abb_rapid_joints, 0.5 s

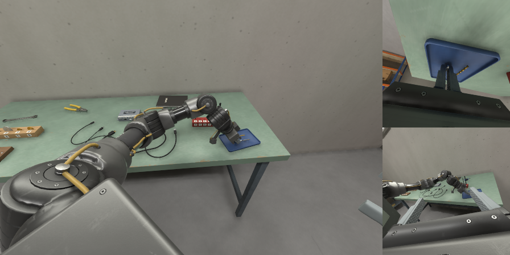R joints 44 50 -19 142 -45 1 -80, 421 -112 304, 30 95 -7, 95 -30 -9, 110. L joints 61 36 -52 86 -67 -27 84, 676 224 22, 50 -32 -80, 55 84 1, 5. Torso joints 695. Camera 116 54 551, 59 49 -64, 64 -77 0
T_ROB_R: MoveAbsJ [43.6,50.0,-18.8,142.1,-45.4,0.9,-80.0], vmax, fine, tool0;
T_ROB_R: g_MoveTo 110.0;
T_ROB_L: MoveAbsJ [60.6,36.0,-51.8,86.0,-67.1,-27.4,84.0], vmax, fine, tool0;
T_ROB_L: g_MoveTo 5.4;
Set_torso [694.7];

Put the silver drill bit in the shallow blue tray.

T_ROB_L: MoveAbsJ [60.7,35.9,-51.7,85.6,-67.3,-26.9,84.0], vmax, fine, tool0;
T_ROB_L: g_MoveTo 16.4;
